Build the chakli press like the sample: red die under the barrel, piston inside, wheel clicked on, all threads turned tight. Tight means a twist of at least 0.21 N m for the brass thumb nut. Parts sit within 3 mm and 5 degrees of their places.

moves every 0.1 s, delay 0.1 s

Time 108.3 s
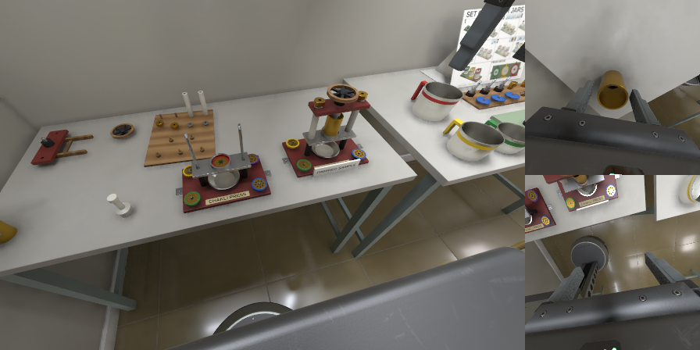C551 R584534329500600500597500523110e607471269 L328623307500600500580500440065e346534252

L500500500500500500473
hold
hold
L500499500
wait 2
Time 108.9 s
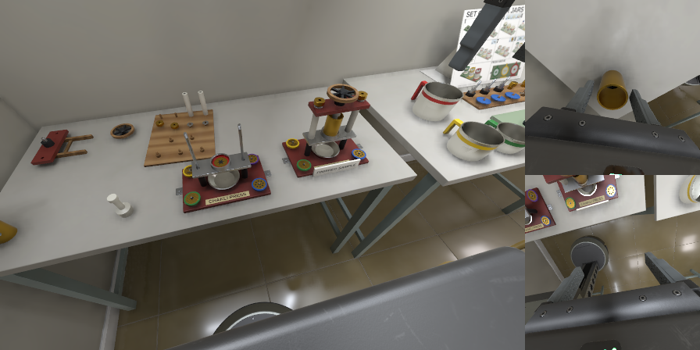C551 R584534329500600500597500523110e607471269 L328623307500600500580500440061e346534252

hold
hold
hold
L500500500500500500490
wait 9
L500492500
L500481500
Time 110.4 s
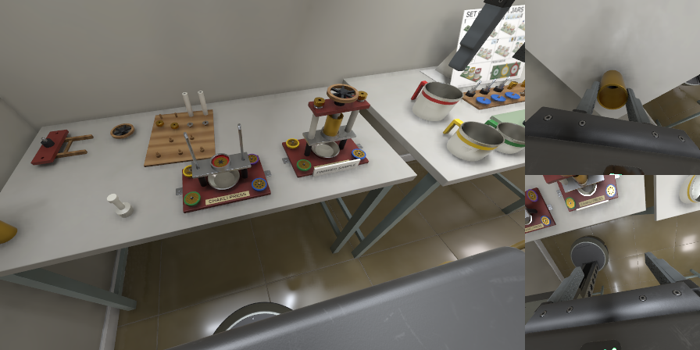C551 R584534329500600500597500523110e607471269 L328623307500600500580500440046e346534252

L501466501
L502453500
L506447502
L512445504e510470502
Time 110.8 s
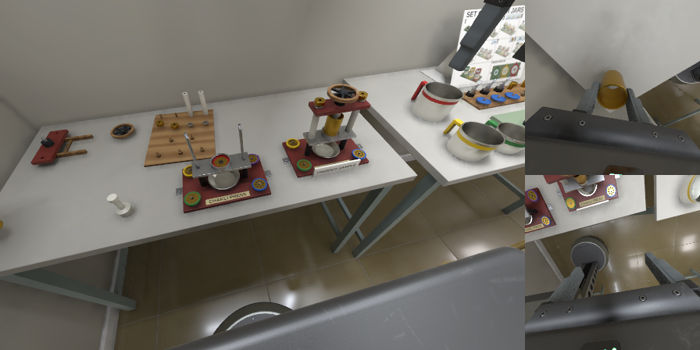C551 R584534329500600500597500523110e607471269 L328610307500600500580500440046e347528251

L521449506e513465503
L528453509e516463504
L535457511e518464505
L540462512e519468506
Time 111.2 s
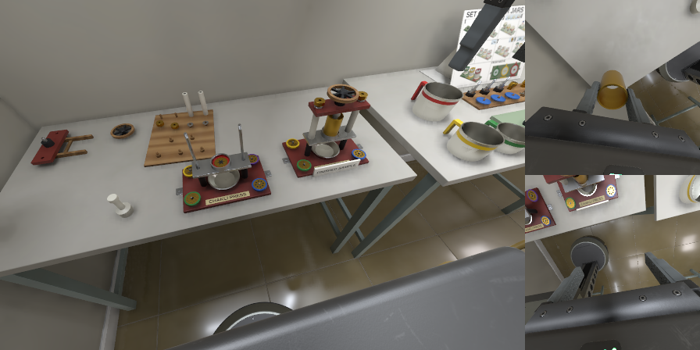C551 R584534329500600500597500523110e607471269 L336589310500600500580500440046e353514251

L544467513e520471508
L545471514e522472509
L547474515e526470510
L549477515e526473511
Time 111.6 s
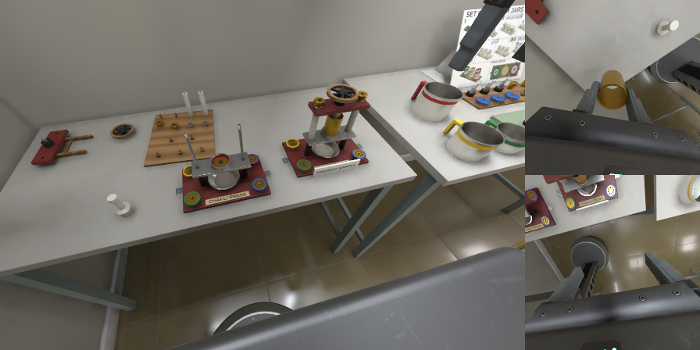C551 R584534329500600500597500523110e607471269 L355574315500600500580500440046e361501254

L551479516e524479513
L551481516e523484515
L551484516e526484515
L552486516e529482515
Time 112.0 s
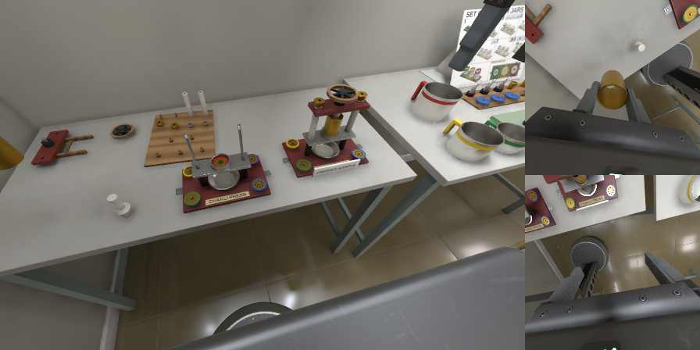C551 R584535329500600500597500523110e607471269 L376565322499600500580500440046e372491260

L551487516e529486517
L552489516e528491519
L552491517e528494520
L552493517e530495521
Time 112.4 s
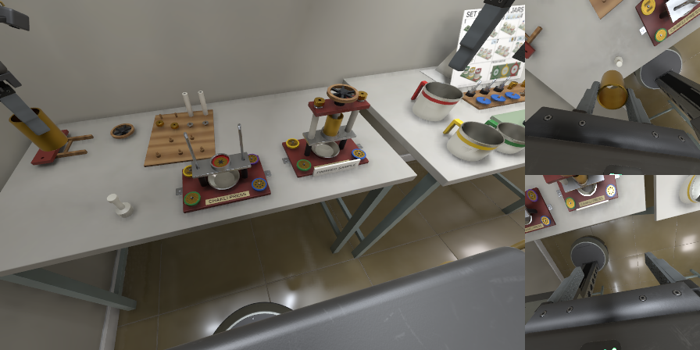C551 R584534329500600500597500523110e607471269 L396560327500600500580500440046e385485267

L553495516e532496522
L554496516
L553497516
L553500517
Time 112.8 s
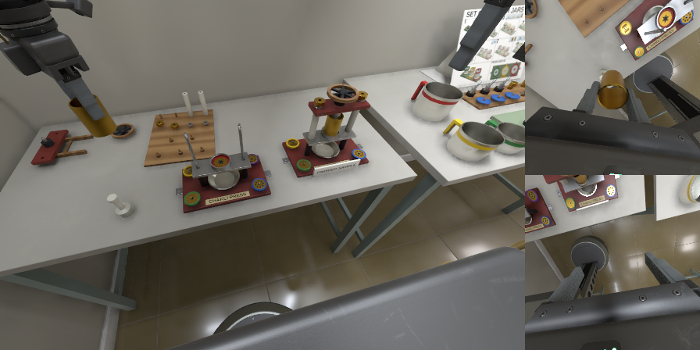C551 R584534329500600500597500523110e607471269 L422558335500600500580500440046e399484276

L553503517
L553505517
L552509516
L551513515
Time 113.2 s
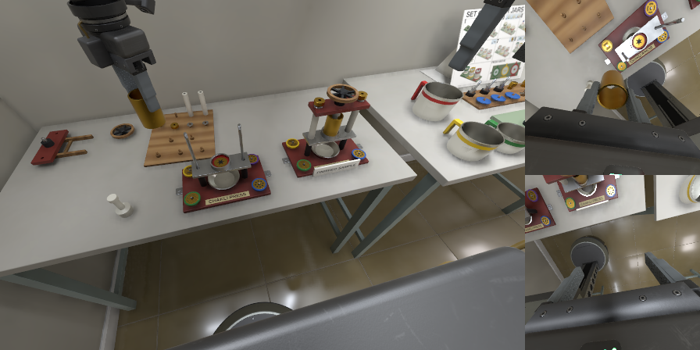C551 R584534329500600500597500523110e607471269 L445559342500600500580500440046e415485285

L548520514
L543528513
L528539509
L513548505
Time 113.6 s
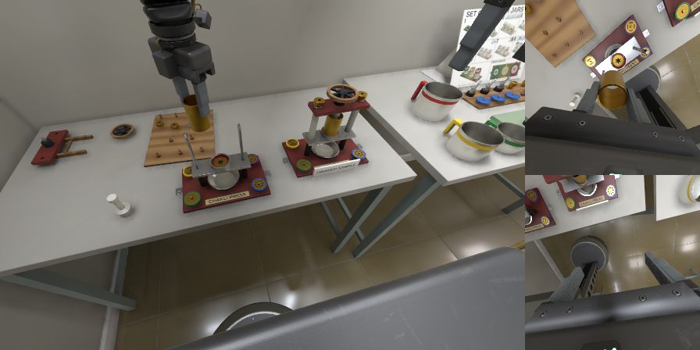C551 R584535329500600500597500523110e607471269 L466568348500600500580500440046e432493294

L503551502
L499547500
L499534499
L500520499
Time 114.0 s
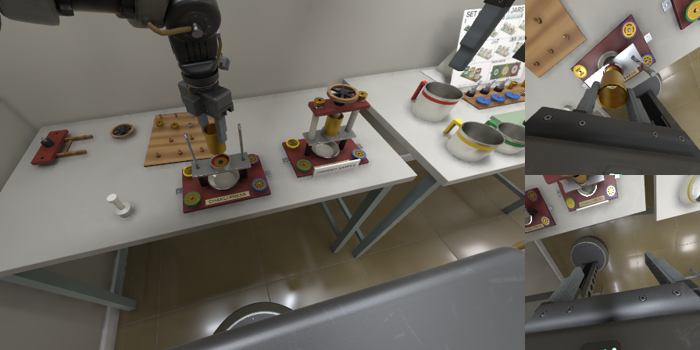C551 R584534329500600500597500523110e607471269 L470589350500600500580500440046e431505302

L500508499
hold
hold
hold
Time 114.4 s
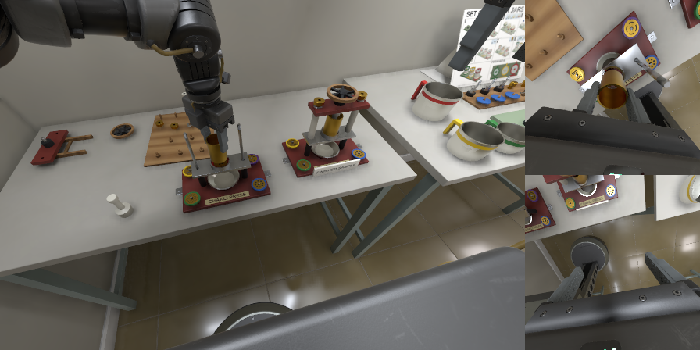C551 R584535329500600500597500523110e607471269 L469594350500600500580500440046e429508304

L500499500
L501500500
L501505499
L501509499
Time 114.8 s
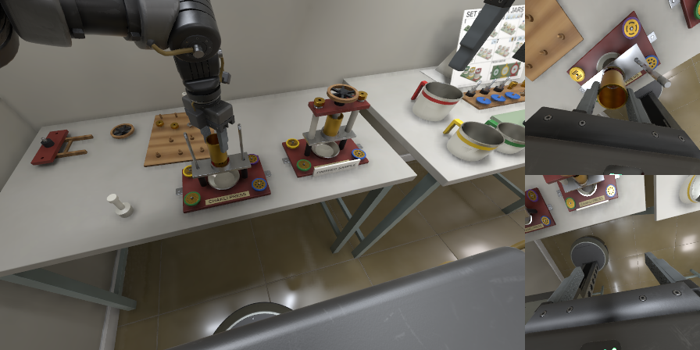C551 R584535329500600500597500523110e607471269 L470595350500600500580500440046e429508304

L500510499
L500508499
L500505499
hold
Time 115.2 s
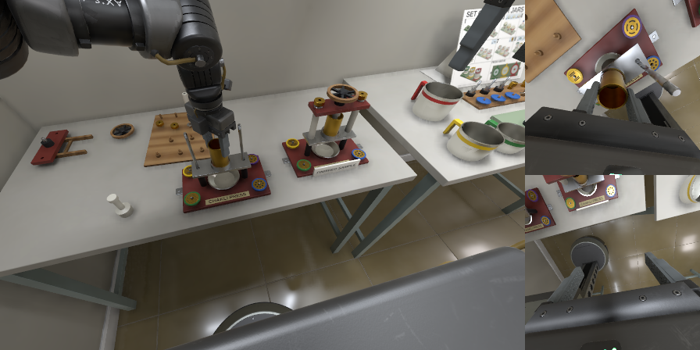C551 R584535329500600500597500523110e607471269 L470599349500600500580500440046e429511305

hold
L500500500500500500513
hold
hold
